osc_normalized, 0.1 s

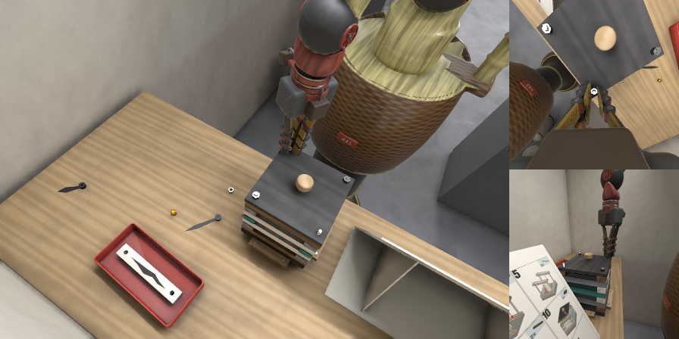R 423 -78 193, 0 0 -100, 89 -45 0, 12. Base. Camera 813 65 695, -48 -27 -83, -60 80 8

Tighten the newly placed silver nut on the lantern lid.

[-0.001, 0.002, 0.000, -0.001, -0.001, -0.307, 1.00, 0.000, 0.000, 0.000]
